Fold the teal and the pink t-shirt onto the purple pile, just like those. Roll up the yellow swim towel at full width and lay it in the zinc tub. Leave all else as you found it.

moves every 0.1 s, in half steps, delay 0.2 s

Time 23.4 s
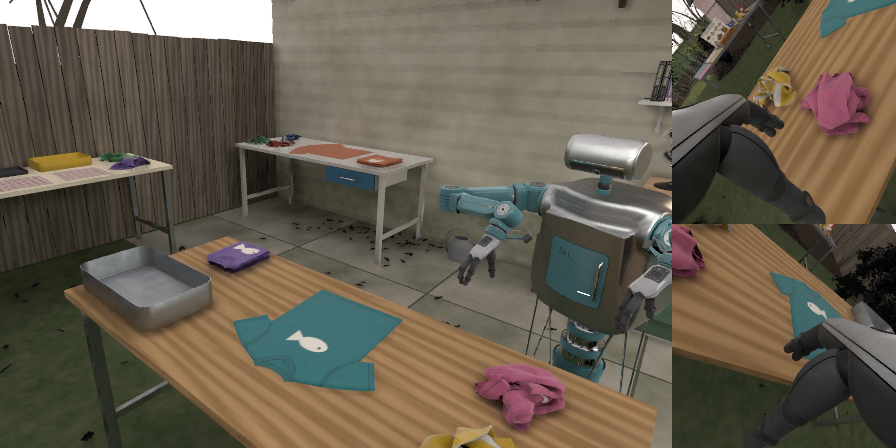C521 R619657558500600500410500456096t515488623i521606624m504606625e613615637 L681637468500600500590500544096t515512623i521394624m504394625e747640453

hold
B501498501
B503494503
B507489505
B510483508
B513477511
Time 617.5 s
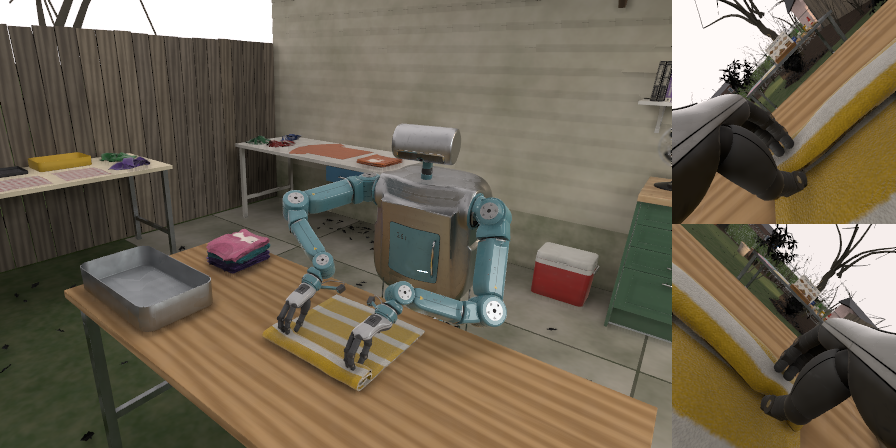C521 R473686526480595474442467425034t515522624i521571625m504572625e469619618 L520686488479595476563532571035t515478624i521428625m504428625e615668527

R491478489522500482500 L491476489520500481500t501502500
R488474484524500482500 L488472484522500482500m500499500
R487472481524500482500 L487472481522500482500
R485476481522500483500t500499500i500501500m500501500 L485476481520500481500t500501500i500499500m500499500
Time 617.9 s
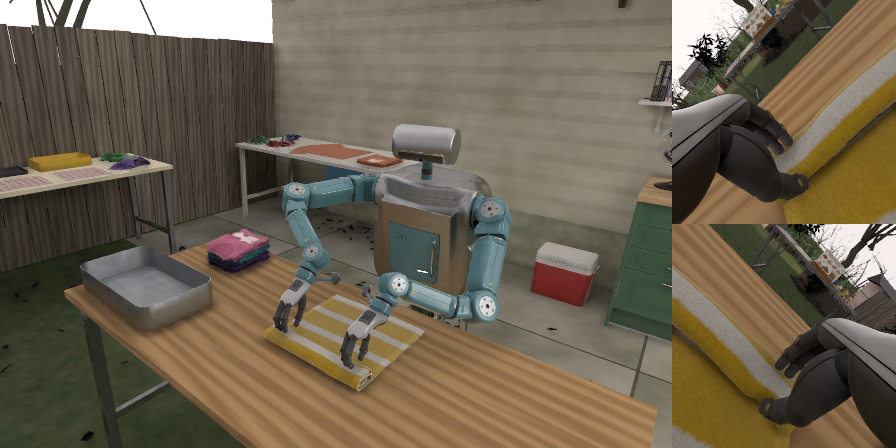C521 R472682525492599490440488421038t515520624i521574625m504574625e470610614 L518681487492599491566512574038t515480624i521426625m504426625e606661522

R483486480519500485500 L483486480520500483500
R483496478519500487500t500498500i500501500m500501500 L481496480517500486500t500502500i500499500m500499500
R482504476516500488500 L480504475514500488500t500501500m500499500
R480508475514500488500i500501500m500501500 L481508473514500488500t500502500i500499500m500499500
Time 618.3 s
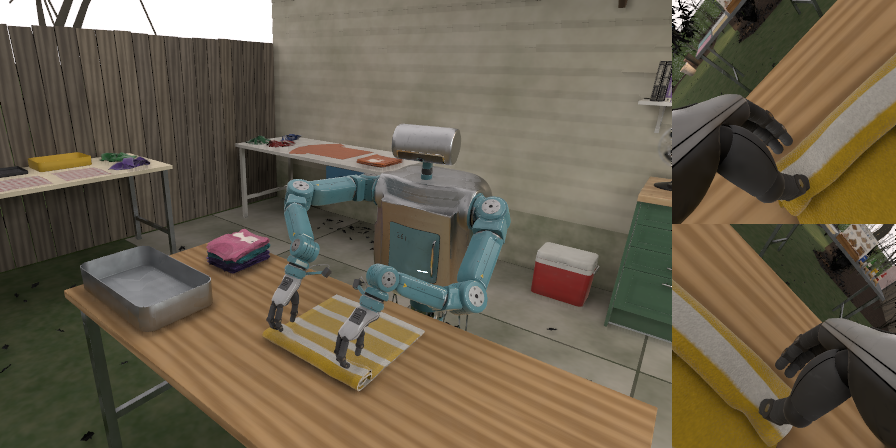C521 R469678521504600505439506421040t515519624i521575625m504575625e474608608 L515678483504600505566493575040t515481624i521426625m504425625e595651519

R480512477511500491500 L480512477511500491500t500501500m500499500
R482514478511500493500t500499500i500501500m500501500 L481512480509500492500t500501500i500499500m500499500
R486512483507500496500 L486512483506500495500
R491510489505500497500 L489508486503500497500
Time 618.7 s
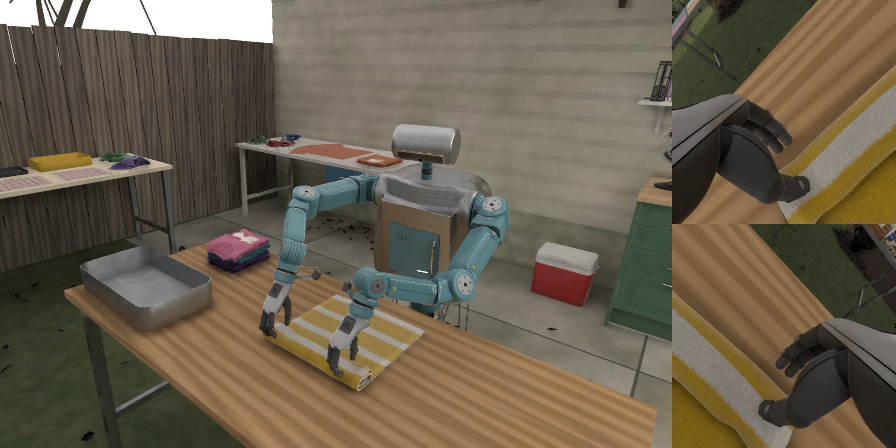C521 R465680516511598515440519422042t515518624i521576625m504575625e480612600 L511680478512598514565481573043t515482624i521425625m504424625e586642519

R495506494
L499502498
hold
hold
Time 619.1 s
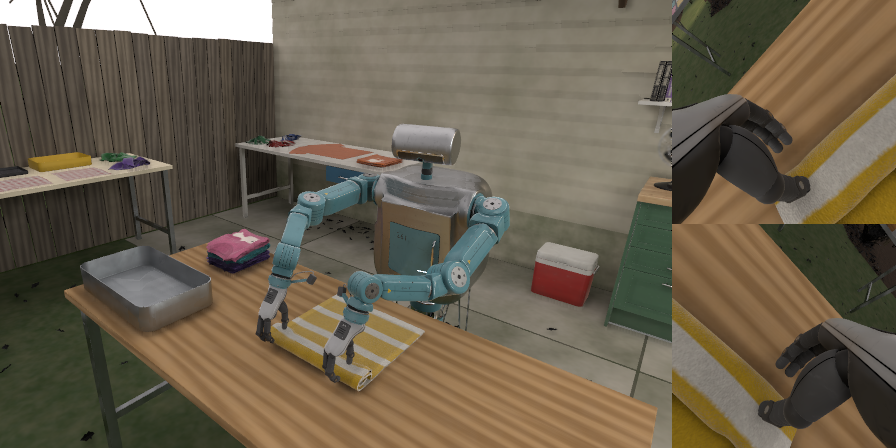C521 R464682515513598517441521422043t515518624i521576625m504576625e484614596 L510681477514598516565479573043t515482624i521424625m504424625e584639520

hold
R501502502 L501502502
R503506505t501501500 L503506503
R504510507t501505500i500497500m500499500 L505510506t500495500i500502500m500502500
R506516508t500501500i500499500 L507514506t500499500i500501500m500501500
